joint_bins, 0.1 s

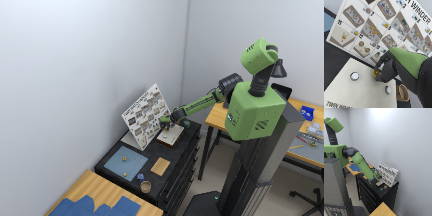R joints -25 41 106 -62 72, 341 -430 947, 1 -2 -100, 67 -74 2, 6, tips 5 31 125, 22 59 126, 7 45 69, -10 42 62. Torso joints 926. Base. Camera 637 688 2147, -18 -73 -66, -97 22 2

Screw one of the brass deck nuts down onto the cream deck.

128 128 128 128 128 1 128 128 128 126 128 129 128 128 128 128 128 128 128 128 128 128
